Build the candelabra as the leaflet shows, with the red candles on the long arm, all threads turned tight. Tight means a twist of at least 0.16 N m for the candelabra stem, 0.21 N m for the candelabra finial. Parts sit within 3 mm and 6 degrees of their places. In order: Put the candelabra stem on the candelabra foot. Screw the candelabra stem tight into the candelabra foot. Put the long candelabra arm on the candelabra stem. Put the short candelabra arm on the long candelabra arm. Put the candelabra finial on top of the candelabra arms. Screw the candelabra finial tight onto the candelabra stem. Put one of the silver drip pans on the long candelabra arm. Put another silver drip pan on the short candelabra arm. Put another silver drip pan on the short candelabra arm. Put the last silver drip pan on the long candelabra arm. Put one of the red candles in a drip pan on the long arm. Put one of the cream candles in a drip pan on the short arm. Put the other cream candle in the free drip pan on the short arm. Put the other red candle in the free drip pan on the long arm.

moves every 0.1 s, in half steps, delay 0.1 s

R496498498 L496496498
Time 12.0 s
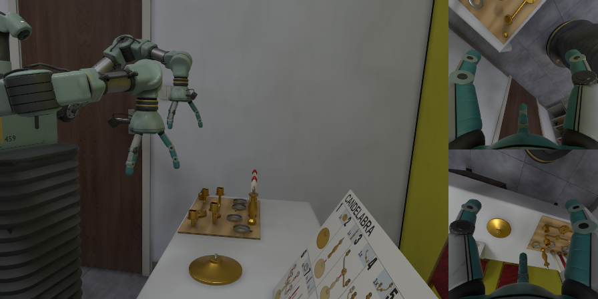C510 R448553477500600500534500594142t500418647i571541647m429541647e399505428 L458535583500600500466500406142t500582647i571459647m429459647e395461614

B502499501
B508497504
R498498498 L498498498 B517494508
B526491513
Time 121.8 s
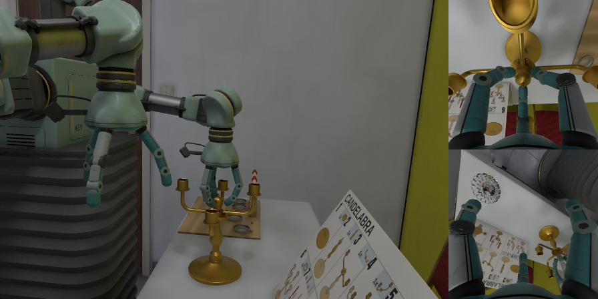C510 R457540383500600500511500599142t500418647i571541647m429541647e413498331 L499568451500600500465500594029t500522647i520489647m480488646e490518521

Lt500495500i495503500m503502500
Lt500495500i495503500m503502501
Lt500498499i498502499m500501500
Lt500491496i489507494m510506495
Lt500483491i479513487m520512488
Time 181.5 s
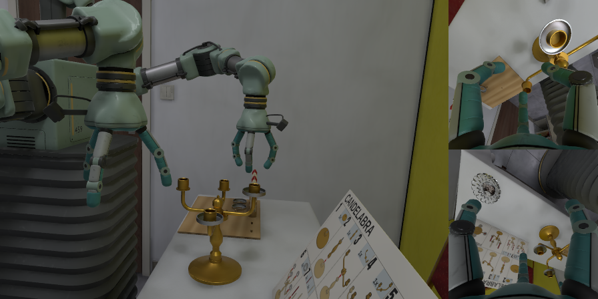C510 R457540383500600500511500599142t500418647i571541647m429541647e413498331 L521548470500600501477501403069t500543646i537479647m463479646e486476530

L497512560500452500500
L497512560500452500500
L497512560500452500500
L497512560500452500500
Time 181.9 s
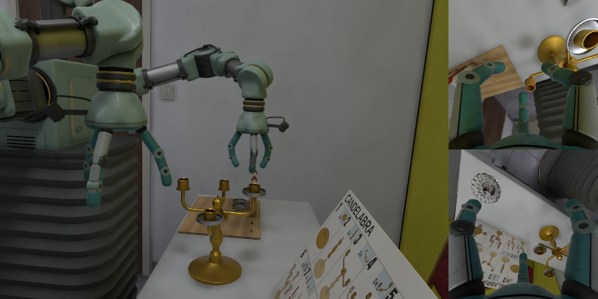C510 R457540383500600500511500599142t500418647i571541647m429541647e413498331 L520551479500600501505501400069t500543646i537479647m463479646e485477539

L499512560500450500500
L497514560500450500500
L499514560500450500500
L497514562500452500500
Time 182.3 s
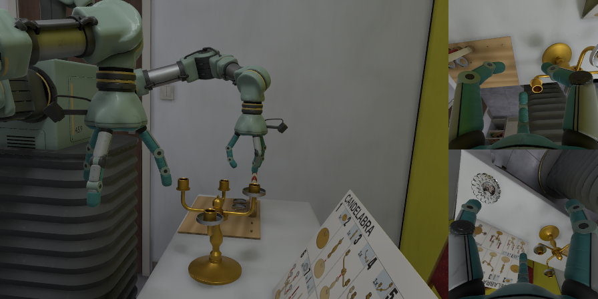C510 R457540383500600500511500599142t500418647i571541647m429541647e413498331 L520554490500600500536500407069t500543646i537479647m463479646e484479550

L499512562500452500500
L497512560500452500500
L499512560500452500500
L499512560500452500500
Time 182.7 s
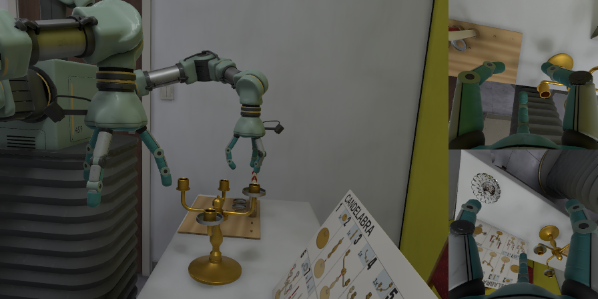C510 R457540383500600500511500599142t500418647i571541647m429541647e413498331 L520556500500600500560500420069t500543646i537479647m463479646e482480558

L499512560500452500500
L497512560500452500500
L497512560500452500500
L497512560502450500500
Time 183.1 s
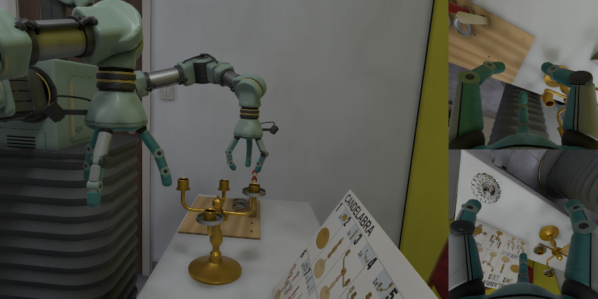C510 R457540383500600500511500599142t500418647i571541647m429541647e413498331 L520558509500600500579500439069t500543646i537479647m463479646e479482566

L499512560502450500500
L499512560500452500500
L499512560500452500500e483510535
L497512560500452500500e481508535
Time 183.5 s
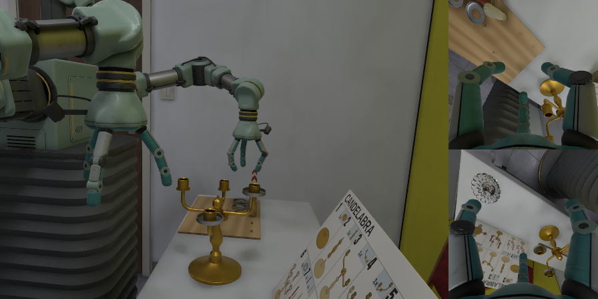C510 R457540383500600500511500599142t500418647i571541647m429541647e413498331 L520561519500600500593500464069t500543646i537479647m463479646e476484572

L496512558500452500500
L496512558500452500500
L498512558500452498500
L499512560500450498500
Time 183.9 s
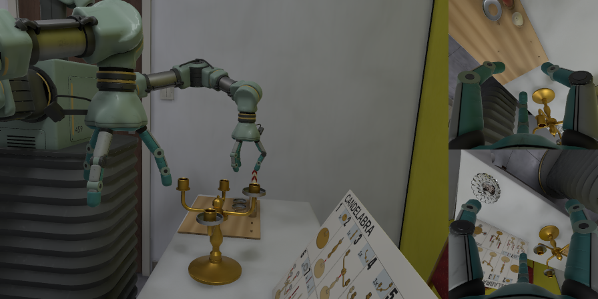C510 R457540383500600500511500599142t500418647i571541647m429541647e413498331 L520563528500600500600500490069t500543646i537479647m463479646e472486579

L499514560500450500500
L499514560500452500500
L498514558502452500500
L496512558502452500500
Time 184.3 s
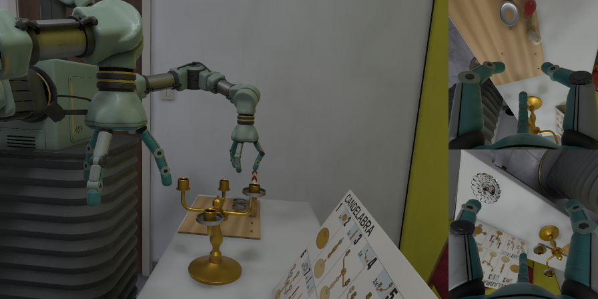C510 R457540383500600500511500599142t500418647i571541647m429541647e413498331 L520566538500600500598500518069t500543646i537479647m463479646e468489584

L496512558500452500500
L497514560500452500500
L499516560500452500500
L499522560500450500500
